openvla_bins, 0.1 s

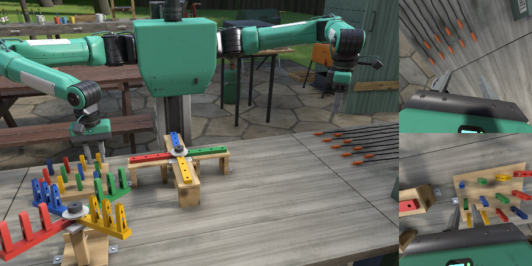R -320 80 935, 1 90 44, -97 12 -21, 28. L 456 -91 1006, 2 89 45, -42 41 -81, 68. Base. Camera 566, -1 -90 -44

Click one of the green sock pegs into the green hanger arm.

128 133 130 128 128 128 55 128 128 128 128 128 128 157 128 128 128
